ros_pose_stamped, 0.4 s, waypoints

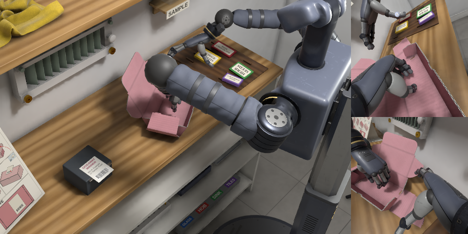R 524 -203 979, -16 46 -87, 89 44 7, 96, tips 16 -36 106, 21 130 107, 4 130 108, -12 131 104, -30 123 85. L 493 -49 912, -1 0 -100, -25 97 0, 30, tips 15 -24 124, 21 -69 125, 4 -69 125, -13 -70 121, -27 -71 109. Base. Camera -165 1223 2268, 33 -63 -70, -87 -50 5
right_pose: {position: {x: 0.5241, y: -0.2028, z: 0.9789}, orientation: {x: -0.503, y: -0.827, z: -0.161, w: 0.193}}
right_gripper: {position: 0.0960}
right_thumb: {thumb_x: 0.0156, thumb_y: -0.0361, thumb_z: 0.1064}
right_index: {index_x: 0.0207, index_y: 0.1301, index_z: 0.1072}
right_middle: {middle_x: 0.0039, middle_y: 0.1304, middle_z: 0.1083}
right_ring: {ring_x: -0.0124, ring_y: 0.1307, ring_z: 0.1043}
right_little: {little_x: -0.0305, little_y: 0.1234, little_z: 0.0854}
left_pose: {position: {x: 0.4930, y: -0.0486, z: 0.9118}, orientation: {x: 0.129, y: -0.992, z: -0.001, w: 0.004}}
left_gripper: {position: 0.0300}
left_thumb: {thumb_x: 0.0148, thumb_y: -0.0243, thumb_z: 0.1240}
left_index: {index_x: 0.0210, index_y: -0.0692, index_z: 0.1249}
left_middle: {middle_x: 0.0037, middle_y: -0.0695, middle_z: 0.1252}
left_ring: {ring_x: -0.0130, ring_y: -0.0697, ring_z: 0.1214}
left_little: {little_x: -0.0271, little_y: -0.0713, little_z: 0.1094}
base: {forward: 0.0000, left: 0.0000, turn_left: 0.000}

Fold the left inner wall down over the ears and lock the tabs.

right_pose: {position: {x: 0.5590, y: -0.1962, z: 0.9183}, orientation: {x: -0.527, y: -0.774, z: -0.203, w: 0.285}}
right_thumb: {thumb_x: 0.0154, thumb_y: -0.0359, thumb_z: 0.1072}
right_index: {index_x: 0.0209, index_y: 0.1300, index_z: 0.1078}
right_middle: {middle_x: 0.0040, middle_y: 0.1304, middle_z: 0.1084}
right_ring: {ring_x: -0.0124, ring_y: 0.1308, ring_z: 0.1045}
right_little: {little_x: -0.0309, little_y: 0.1248, little_z: 0.0839}
left_pose: {position: {x: 0.4938, y: -0.0503, z: 0.8737}, orientation: {x: 0.129, y: -0.992, z: 0.001, w: 0.002}}
left_gripper: {position: 0.0301}
left_thumb: {thumb_x: 0.0150, thumb_y: -0.0247, thumb_z: 0.1249}
left_index: {index_x: 0.0210, index_y: -0.0691, index_z: 0.1249}
left_middle: {middle_x: 0.0037, middle_y: -0.0696, middle_z: 0.1253}
left_ring: {ring_x: -0.0129, ring_y: -0.0698, ring_z: 0.1213}
left_little: {little_x: -0.0272, little_y: -0.0715, little_z: 0.1094}
base: {forward: 0.0001, left: 0.0000, turn_left: 0.000}
